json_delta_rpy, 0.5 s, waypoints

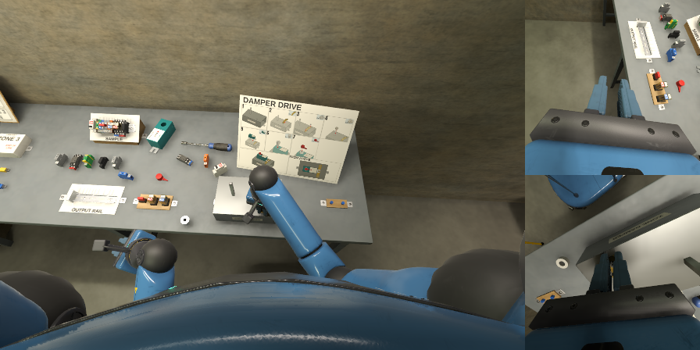R 394 -18 97, 0 0 -100, 37 93 0, 10. L 260 377 205, 26 72 -64, 94 -34 -1, 22. Base. Camera 96 -3 881, 49 -2 -87, -4 -100 0

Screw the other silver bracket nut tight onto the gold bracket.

{"right": {"position": {"x": 0.1, "y": 0.2, "z": 0.8}, "rotation": {"roll": 0.0, "pitch": 0.0, "yaw": -0.5}, "grip": 0.27}, "base": {"forward": 0.0, "left": -0.1, "turn_left": 0.0}}
